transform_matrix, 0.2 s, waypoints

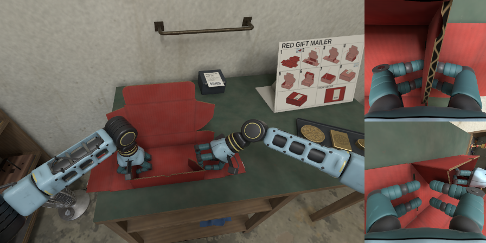R 425 -112 30, 0 71 -70, 0 70 71, 14, tips 18 -15 109, 19 15 109, -19 15 109, -19 -15 109. L 453 110 -8, 0 -1 -100, 1 100 -1, 0, tips 19 5 106, 19 -7 106, -19 -5 106, -19 8 106. Base. Camera 128 -12 593, 66 -9 -74, -14 -99 0
right matrix: -1.000 0.001 -0.001 0.425 0.000 0.704 0.710 -0.112 0.002 0.710 -0.704 0.030; gripper: 0.014; thumb: 0.018 -0.015 0.109; index: 0.019 0.015 0.109; middle: -0.019 0.015 0.109; ring: -0.019 -0.015 0.109
left matrix: -1.000 0.009 0.003 0.453 0.009 1.000 -0.005 0.110 -0.003 -0.005 -1.000 -0.008; gripper: 0.000; thumb: 0.019 0.005 0.106; index: 0.019 -0.007 0.106; middle: -0.019 -0.005 0.106; ring: -0.019 0.008 0.106
base: 0.000 0.000 0.000

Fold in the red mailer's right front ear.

right matrix: -1.000 0.003 0.004 0.423 0.005 0.706 0.708 -0.085 -0.001 0.708 -0.706 0.025
left matrix: -1.000 0.010 0.002 0.454 0.010 1.000 -0.004 0.109 -0.002 -0.004 -1.000 -0.015; thumb: 0.019 -0.004 0.101; index: 0.019 0.007 0.097; middle: -0.019 0.008 0.096; ring: -0.019 -0.005 0.097
